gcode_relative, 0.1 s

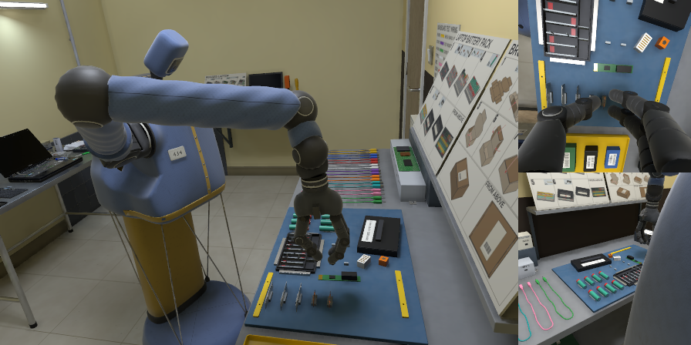R 844 -193 925, 7 4 -100, 89 45 8, 12, tips 0 -18 177, 15 17 178, -15 17 178. Base. Camera 1243 -868 1454, -61 71 -36, 78 62 -10

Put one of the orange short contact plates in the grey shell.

G91 G1 X6.0 Y-9.3 Z-9.1 A-0.1 B0.0 C-0.8 S12.5
